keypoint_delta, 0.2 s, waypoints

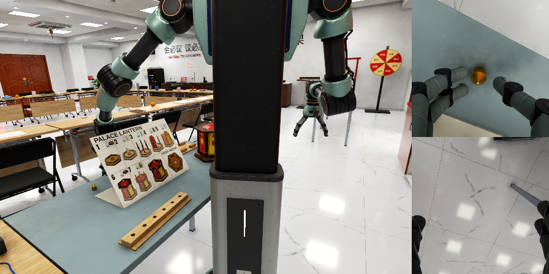R 524 326 1133, 0 100 0, -98 0 18, 126, tips 0 -75 146, 12 74 147, -12 74 147. L -488 464 1053, -1 100 -3, 17 3 99, 28, tips 0 24 145, 12 -22 147, -12 -21 147. Base. Camera 1249, -1 28 96, 100 3 0

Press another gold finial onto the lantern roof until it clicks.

R501500500500501500500501500i500500500m500500500 L499512500499500482504501519t500485495i500512496m500512496 B500499500
